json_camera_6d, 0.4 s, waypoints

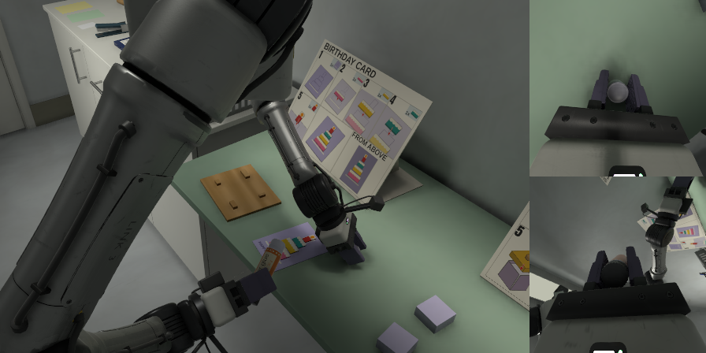R -4 172 802, 86 -38 35, -26 28 93, 28. L 200 167 1088, 55 73 39, -25 60 -76, 29. Base. Camera 825, 0 -79 -62
{"right": {"position": [-0.004, 0.172, 0.802], "rotation": [0.448, 0.883, -0.139, -0.257, 0.276, 0.926], "gripper": 0.028}, "left": {"position": [0.200, 0.167, 1.088], "rotation": [0.795, -0.324, -0.513, -0.248, 0.597, -0.763], "gripper": 0.029}, "base": [0.000, 0.000, 0.000]}

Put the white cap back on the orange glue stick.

{"right": {"position": [0.004, 0.158, 0.810], "rotation": [0.448, 0.883, -0.139, -0.257, 0.276, 0.926], "gripper": 0.000}, "left": {"position": [0.199, 0.154, 1.077], "rotation": [0.793, -0.325, -0.515, -0.257, 0.589, -0.766], "gripper": 0.000}, "base": [0.000, 0.000, 0.000]}
